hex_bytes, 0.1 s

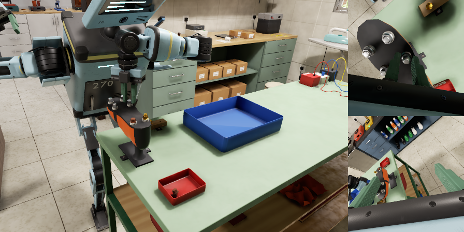R -558 172 851, 52 51 -68, -85 40 -34, 110. L -149 379 871, 0 100 0, 98 0 -22, 23. Base. Camera 1354, 2 45 89, 100 -4 0

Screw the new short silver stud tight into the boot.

80080080080080080000080A8067FD7FC801568CB3800800800
